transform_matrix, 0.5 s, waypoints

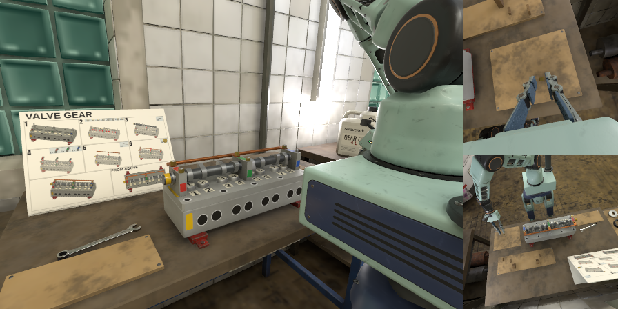R 351 -390 880, 50 2 -87, 3 -100 -1, 25. Base. Camera -89 393 1159, 81 -52 -27, -53 -85 2
matrix: 0.867 0.029 0.498 0.351 0.021 -1.000 0.022 -0.390 0.498 -0.008 -0.867 0.880; gripper: 0.025
base: 0.000 0.000 0.000

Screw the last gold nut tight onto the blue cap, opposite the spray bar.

matrix: 0.999 0.028 0.043 0.369 0.028 -1.000 0.004 -0.392 0.043 -0.003 -0.999 0.876
